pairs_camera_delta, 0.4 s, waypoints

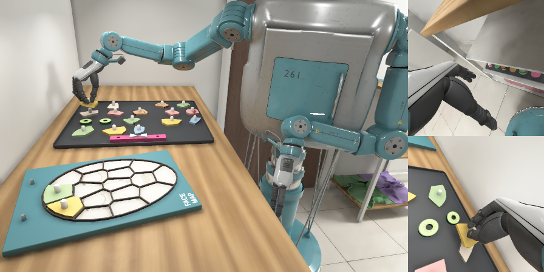R -417 -133 964, -6 90 43, -79 22 -57, 3, tips 15 37 125, 24 54 126, 6 56 125. L 221 190 816, -2 85 53, 31 -50 81, 96, tips 15 12 123, 21 -106 124, 4 -106 125. Base. Camera 1181, 6 -91 -42

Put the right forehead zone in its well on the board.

R: position x=+32 y=+54 z=-114 rotation rx=-2.2 ry=+23.1 rz=+10.6 grip=-3 thumb thumb_x=+1 thumb_y=+8 thumb_z=-2 index index_x=-1 index_y=-3 index_z=-1 middle middle_x=+0 middle_y=-3 middle_z=-1 | L: position x=+0 y=+0 z=+0 | base forward=+0 left=+0 turn_left=+0.0
